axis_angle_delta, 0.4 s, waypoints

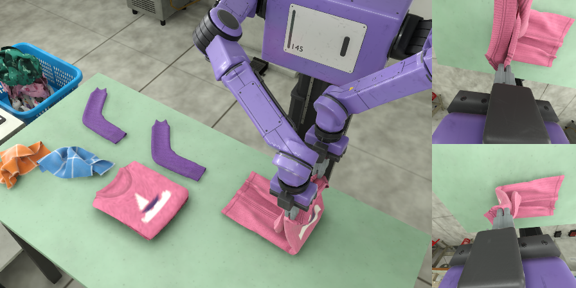R 496 110 990, -6 9 -99, -8 -99 -9, 3. L 347 122 990, 14 7 -99, -8 -99 -8, 3. Base. Camera 1022 210 1835, -56 -33 -76, -51 86 0

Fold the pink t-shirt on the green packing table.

right position: -0.3 2.3 -0.1; rotation: -0.04 0.07 1.00 2.5; gripper: 0.1
left position: -0.4 1.6 0.0; rotation: -0.06 -0.03 1.00 2.2; gripper: 0.1
base: -0.2 0.0 -1.8
